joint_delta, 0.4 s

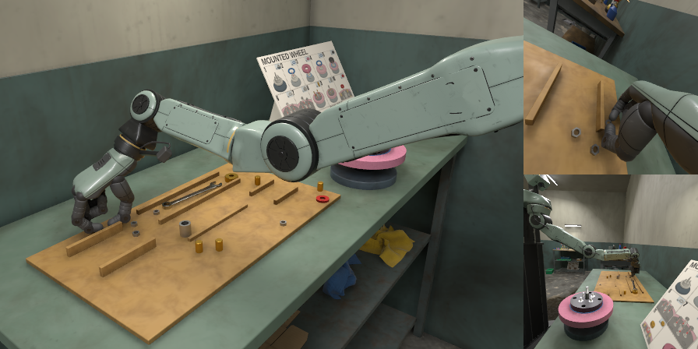R joints -20 55 41 35 -79 -66, 731 363 8, 1 2 -100, 10 100 2, 1, tips 22 41 129, 24 68 131, 8 53 78, -13 50 70. Torso joints 575. Base. Camera -116 556 493, 75 -52 -41, -57 -83 0

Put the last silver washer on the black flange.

R500502494501505497499t500503499i500497499m500500502r500499502 T543 B500500500
